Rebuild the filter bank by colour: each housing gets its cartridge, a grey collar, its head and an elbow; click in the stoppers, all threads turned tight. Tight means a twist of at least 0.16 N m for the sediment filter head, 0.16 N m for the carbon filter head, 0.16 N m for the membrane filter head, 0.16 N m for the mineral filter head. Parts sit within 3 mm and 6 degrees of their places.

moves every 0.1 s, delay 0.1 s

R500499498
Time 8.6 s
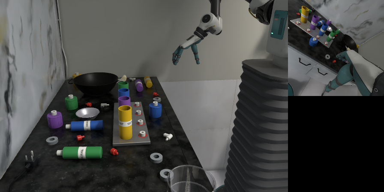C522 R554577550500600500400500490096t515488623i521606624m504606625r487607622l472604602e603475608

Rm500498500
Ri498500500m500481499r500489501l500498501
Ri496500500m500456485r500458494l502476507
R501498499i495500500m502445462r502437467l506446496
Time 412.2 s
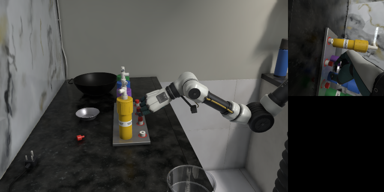C522 R502613477445565553432502426017t515524624i515570625m506544573r490540564l478539559e615612465

R502507500m500500501
R501512499
R501516499
R501521500
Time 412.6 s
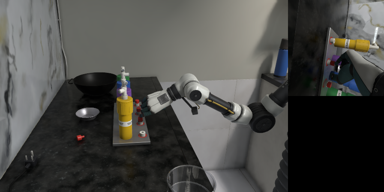C522 R503615478444564553432502426017t515524624i514569625m506543574r490540566l479539560e617612466

R501524500
R501525500i501501501
R501526500
R500526500
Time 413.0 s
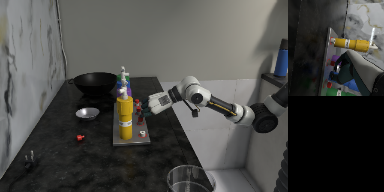C522 R503616478441561553432499426016t515524624i514569625m506543574r490540566l479539560e618613466

R500522500
R500514500
R501505501
R501496500i501501501
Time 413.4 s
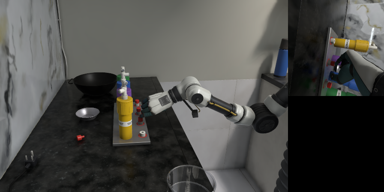C522 R503616478441562552432498426016t515524624i514569625m506543574r490540566l479539560e618613466

R500492500i502501501
R500492499i502501501
hold
Ri499499499
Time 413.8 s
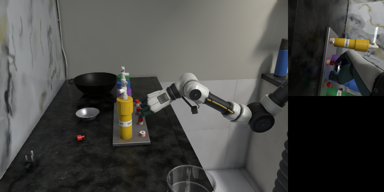C522 R502614478445565553432502426017t515524624i516570626m506543574r490540566l479539560e616612466

hold
hold
hold
R501490500500501500500
R501480501499503500500
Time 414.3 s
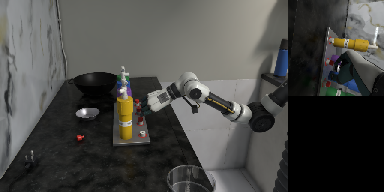C522 R503614478445565553432502426017t515524624i515569625m506544574r490540566l479539560e616612466

R501468505495508500500
R501460511491515498500
R501450518487523497500
R501443522484529496500t500496500i499504500
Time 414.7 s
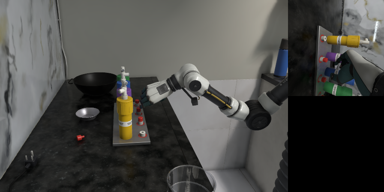C522 R503604480451568554425499434017t515524624i515569625m506544574r490540566l479539560e611609466

R502441525482532496500
R503440526481532496500
R503440526481532496500
R503442525482531496500
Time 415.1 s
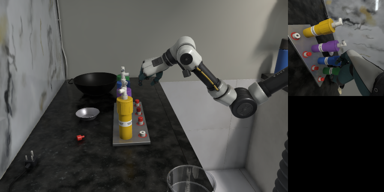C522 R504582490478584550405492471022t515521624i515573625m506544574r490540566l479539560e595594467

R502449522485528496500
R502457519487523497500
R502468514491517498500
R503477509494512499500
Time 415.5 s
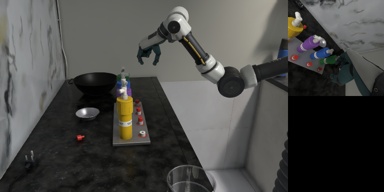C522 R505563499500594534401496510022t515521624i515573625m506544574r490540566l479539560e583574468

R502488504497506499500
hold
hold
hold
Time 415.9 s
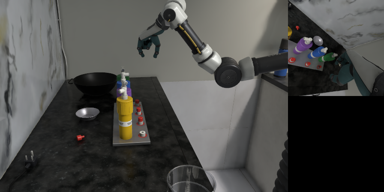C522 R506557502505596528402499522022t515521624i515573625m506544574r490540566l479539560e580566469

B502500504
B508498514
B518496528
B527495543
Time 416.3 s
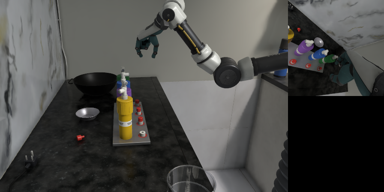C522 R502557498504596529402498519022t515521624i515573625m506544574r490540566l479539560e578567468

B535495555
B540494563
B542494567
B542494567
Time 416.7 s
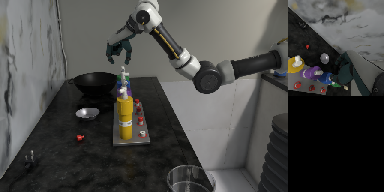C522 R474558469499596529400499502022t515521624i515573625m506544574r490540566l479539560e557566453

B539494563
B535494557
B528496545
B520497532
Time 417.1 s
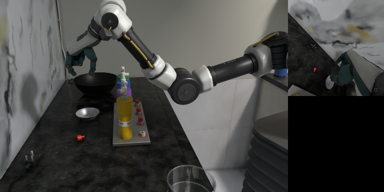C522 R450558432494596528401499484022t515521624i515573625m506544574r490540566l479539560e534567431

B511498517
hold
hold
hold
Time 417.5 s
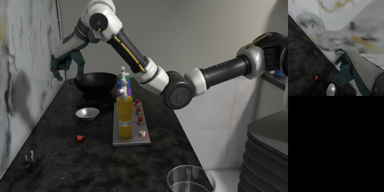C522 R446557423493596528402498480022t515521624i515573625m506544574r490540566l479539560e527567423

hold
hold
hold
hold
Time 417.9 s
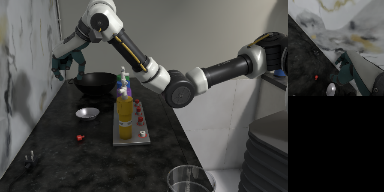C522 R446558423493596528402499480022t515521624i515573625m506544574r490540566l479539560e527567423

hold
hold
hold
R501499500500501500500
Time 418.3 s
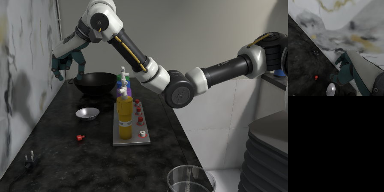C522 R446557423493596528402499480022t515521624i515573625m506544574r490540566l479539560e527567423

R501506503499505501500
R500515508497511501500
R500528515495520502500
R499537520494527503500
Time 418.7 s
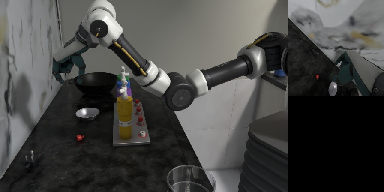C522 R445562425495596526401497490022t515521624i515573625m506544574r490540566l479539560e528569424

R498545523493532503500
R498547525492534503500
R498549526492535504500
R498548525492535504500
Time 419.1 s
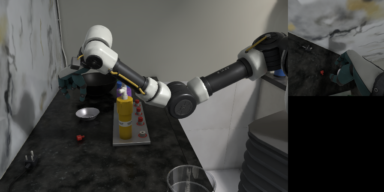C522 R444580435501599517406495534022t515521624i515573625m506544574r490540566l479539560e531578430

R499549525492535504500
R499548525492534504500
R499547523493531503500
R499543519494526503500
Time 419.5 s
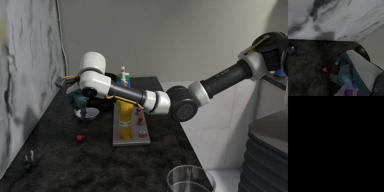C522 R443601444501600505432497573022t515521624i515573625m506544574r490540566l479539560e533584434

R500532511496516502500
R501522504498507501500
R502510500
hold
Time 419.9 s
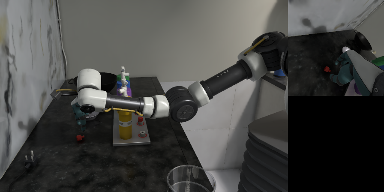C522 R442613448500600500448500585023t515521624i515573625m506544574r490540566l479539560e534585436

hold
hold
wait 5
R499505499t500503500i500498500
R496512499t501508499i501493499m500500498r500501499l500500499
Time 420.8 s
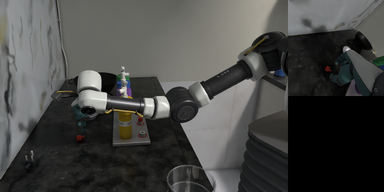C522 R442614448500600500447500585022t515521624i515573625m506544574r490540566l479539560e534585436

R494519499t501503500i501498500m500500499r500501500
R494521499500499501500t501507499i501494499m500500498r500500499l500500498
R496520499t500502501i500498501m500500501r500500501l500500501
R499516499i499498501l500500501
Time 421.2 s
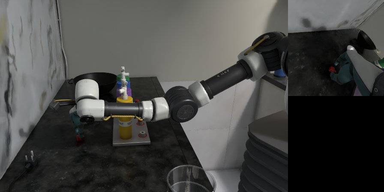C522 R439622448500600500447500585013t516528624i516568625m506543573r490540565l479539558e533584434

R501508499500500500500t499502501i499498501
Rt500504500i500495500
Rt499505500i500494500
Rt500505500i501492500
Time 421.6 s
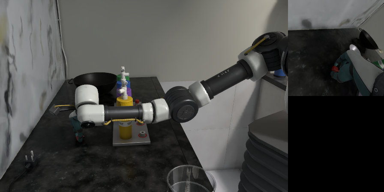C522 R439625448500600500447500585009t515531625i515566626m506543574r490540566l478539560e533584433

Rt500505500i501492500
Rt500503499i501493498
Rt501509497i502488496m500500498r500500498l501500498
R502495500t501514495i502484494m500500497r500500497
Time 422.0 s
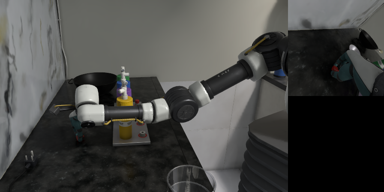C522 R439625448499600500447500585006t515532625i515563626m506544574r490540566l478539560e533584433

R502486500t501512496i502488496m500500497r500500497l501500497
R503477497500495500500t501510497i502490497m500500497r500500497
R504472491500487500500t501509497i502491497m500500497r500500497l501500498
R506478484500477500500i501492497m500500497r500500497l500500498
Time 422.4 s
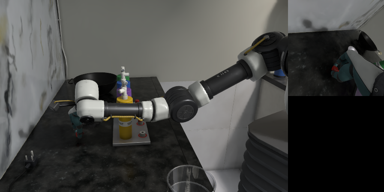C522 R439620447500600500443500582005t515532624i516562626m506544570r490540562l479539556e533584434

R506487479500470500500t501508498m500500497r500500497l500500498
R507498477500466500500i500492498m500500497l500500498
R506500476500464500500t501507498m500500497r500501498l500501498
R506500476499464500500i501493498m500501498
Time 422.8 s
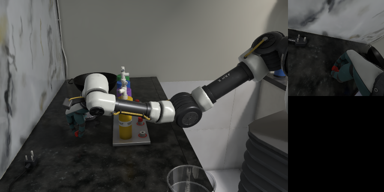C522 R441617439500600500415500553006t515532624i515562626m507544566r490540559l479540554e538591438

R506500476499464500500l500501499
R506500476500465500500r499501499
R506500476500464500500
R506500476500464500500
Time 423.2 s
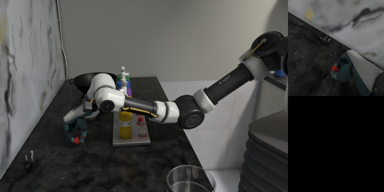C522 R443617429500600500400500506006t515532624i515562625m507545565r490542558l478541552e541596443

R507500476499464500500
R506504477499467500500
R506510480499470500500
R504515486500478500500
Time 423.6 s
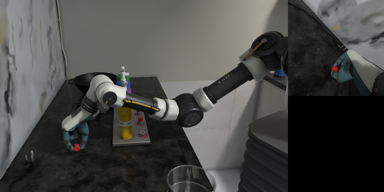C522 R445619420500600500408500460006t515532624i516562625m507545565r490542557l478541552e541595446

R503517493500489500500
R502514497
hold
R502500500500500500500
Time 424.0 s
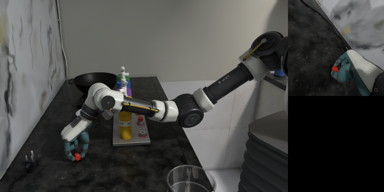C522 R446626417500600500415500447006t515532624i516562625m507545565r490542557l478541552e541596446

hold
R501500500500500500500
hold
R502500500
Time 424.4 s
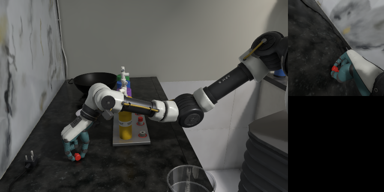C522 R446626417500600500416500446006t515532624i516562625m507545565r490542557l478541552e542596446

hold
Rt501506499i501496499
Rt500502500i500498500
R502499500t500499500i500501500
R502498500t500497500i500503500
R501497500t500495500i500505500
R501492500t500491500i500509500m500500502r500500503l500499502
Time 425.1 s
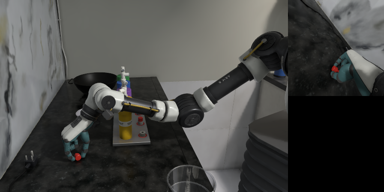C522 R446626417500600500416500446009t515529624i516564625m507545565r490542557l478541552e542596446

R501484500501500500500i499509500m500499507r500500504l501498503
R503472499504500503500t500496500i499504500m500499508r500499503l501499505
R505466499509500506500r500500502
R507469499513500508500t500501500i500499500r500500502l500500503
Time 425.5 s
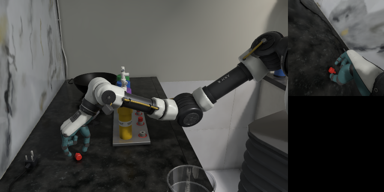C522 R446619418498600503416500446021t515522624i515572625m507544572r490541561l479539557e541595446

R507480499513500508500t500499500i500501500m500500502r500500502
R505495499509499505500r500500502l500500502
R503507500r500500502
R501507500
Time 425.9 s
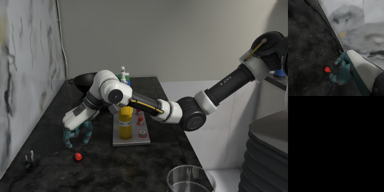C522 R448613418489598517416500446022t515521624i515573625m507544574r490541564l478539559e543597442

R501502500
Rr500499501
hold
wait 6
R502500498503500502500t500503500i500498500
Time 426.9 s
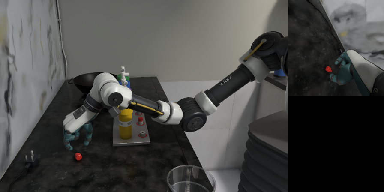C522 R448615418489598517416500446022t515521624i515573625m507544574r490540566l478539560e543598442

R502503497507500504500t501509499i501492499m500500499r500500499l500500499
R504507494512500507500t500504499i500496499m499500500r501500500l501500500
R505509493516500510500t500510498i501490498m500500498r500500498l501500498
R505511492519500512500t500497501i500502501m500500501r500500501l500500501
